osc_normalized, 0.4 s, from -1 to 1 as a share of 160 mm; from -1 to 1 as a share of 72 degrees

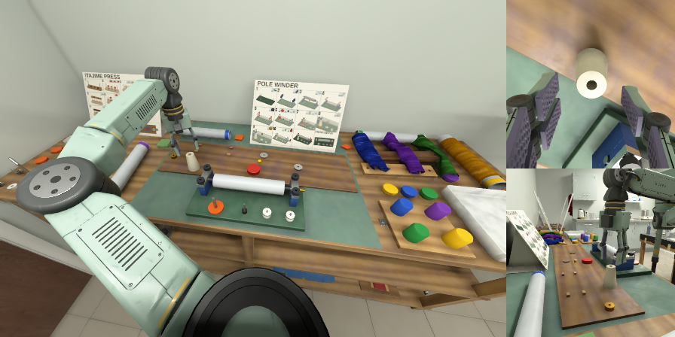R 755 279 120, 0 -1 -100, 40 -92 1, 58. Base. Head 2 45. Camera 237 3 530, 71 2 -71, 3 -100 0

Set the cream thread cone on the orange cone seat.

[0.000, 0.003, -0.026, 0.000, 0.000, 0.000, 0.03, 0.000, 0.000, 0.000, 0.000, 0.000]
